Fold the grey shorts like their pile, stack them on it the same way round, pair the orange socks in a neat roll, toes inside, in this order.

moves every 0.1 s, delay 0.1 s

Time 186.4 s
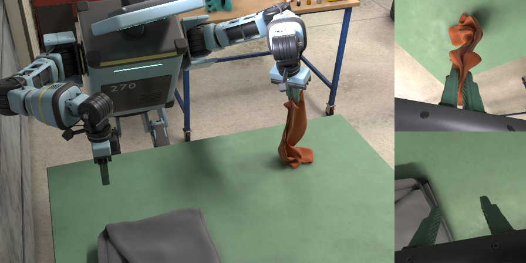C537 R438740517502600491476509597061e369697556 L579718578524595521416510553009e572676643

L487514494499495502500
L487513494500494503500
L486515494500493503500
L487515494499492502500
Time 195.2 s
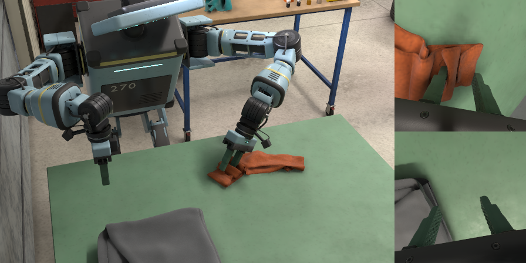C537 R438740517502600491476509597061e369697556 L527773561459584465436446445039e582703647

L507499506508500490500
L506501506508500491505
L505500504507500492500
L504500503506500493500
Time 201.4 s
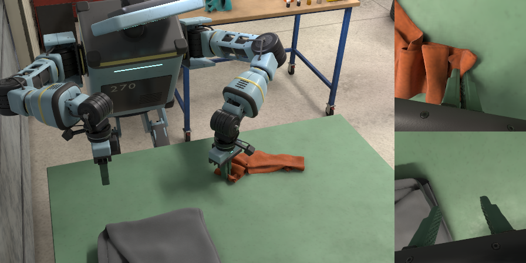C537 R438740517502600491476509597061e369697556 L526778559504600504432505426004e562693618

L500500500500500500504
L500499500
L500498499
L499496499501500499500
L498496498
L497497497
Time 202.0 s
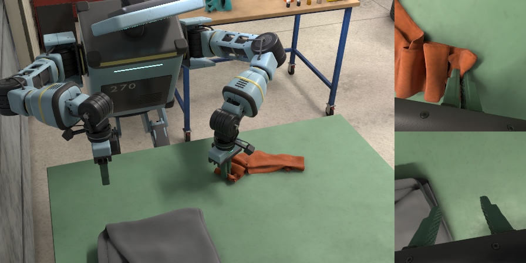C537 R438740517502600491476509597061e369697556 L526777559504600505432507427005e561692618

L497498497
L497498497
L497498496
L496499495
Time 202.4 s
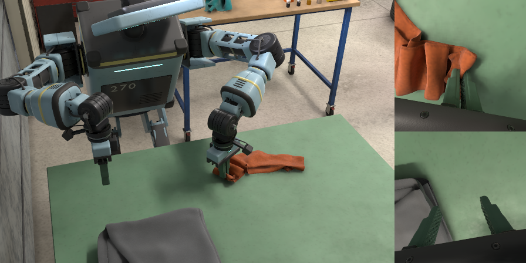C537 R438740517502600491476509597061e369697556 L525776558505600505433507427005e560692616

L495499495
L495499494
L494499494
L493499494
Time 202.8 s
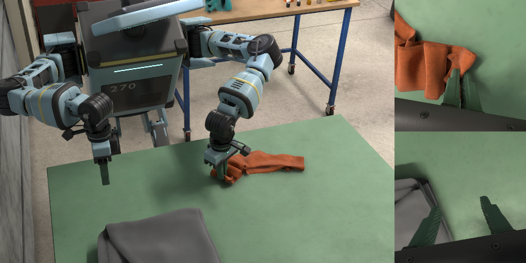C537 R438740517502600491476509597061e369697556 L523775555505600505432507427005e558692614

L493499493e491498493
L493500492
L493500491
L494500493
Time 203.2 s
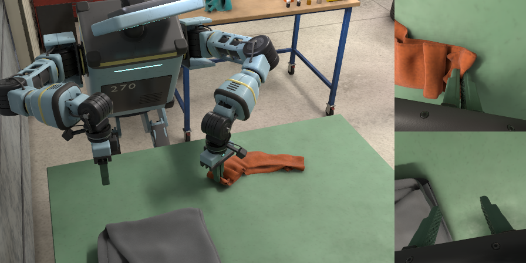C537 R438740517502600491476509597061e369697556 L519775552505600505432507427005e555692612

hold
hold
hold
hold
hold
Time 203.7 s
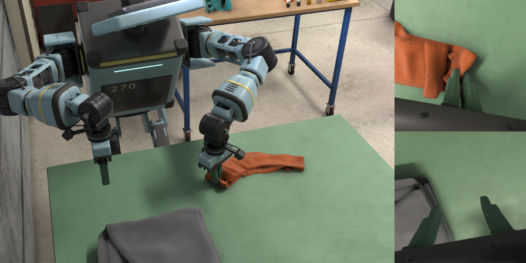C537 R438740517502600491476509597061e369697556 L518775551505600505432507427005e553693610

L500499500
L501496501498500502500
L502492502496500504500
L503491504495500505500
L504491504495500505500
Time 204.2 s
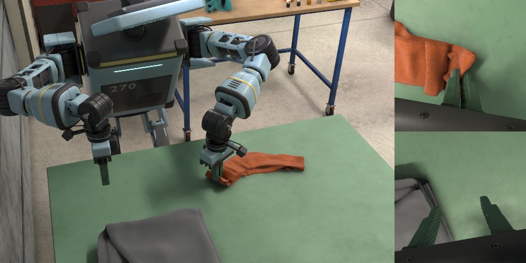C537 R438740517502600491476509597061e369697556 L519773551501600501432501426005e556692612

L504491504494500506500
L504491504494501506500
L505492505494501506500
L505492506493500507500
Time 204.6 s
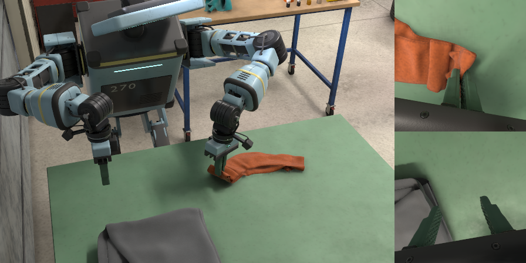C537 R438740517502600491476509597061e369697556 L521769553492599492432489427005e563691620

L506491507492500507500
L506491507492500508500e518500524
L506493507492500508500
L507495508492500508500
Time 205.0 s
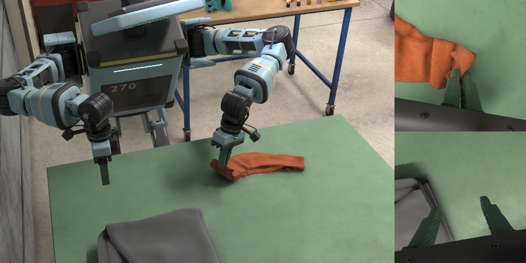C537 R438740517502600491476509597061e369697556 L523765556481596480435473429005e571691630

L507497508492500508500
L508498508492500507500
L508498508492500507500
L507498508492500508500
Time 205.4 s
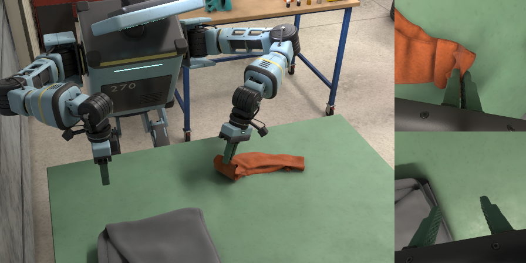C537 R438740517502600491476509597061e369697556 L527763560471590468439457434005e579695641

L507499508493500508500
L507499508493500507500
L507500507493501507500
L506502506493501507500
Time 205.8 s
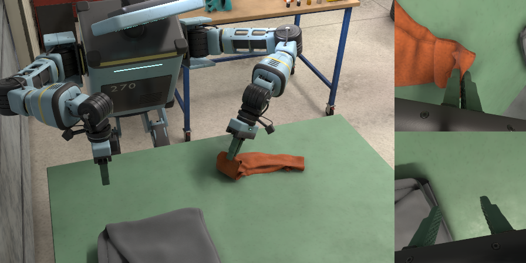C537 R438740517502600491476509597061e369697556 L530763563462582458444443439005e584700652

L505504506493500507500
L505505506494500506500
L504506505494500505500
L503507503495500505500
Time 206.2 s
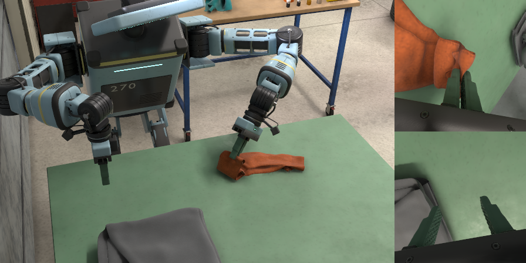C537 R438740517502600491476509597061e369697556 L532764566454574451450433446005e586706661

L503507503496500505500
L502507502496500504500
L501507501496500503500
L501506501497500502500
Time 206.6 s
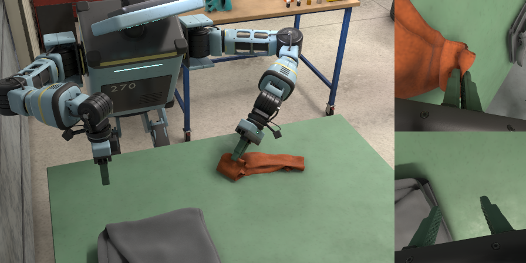C537 R438740517502600491476509597061e369697556 L533768567450567446454426450005e587709666

hold
L500501500
hold
hold
L502502501
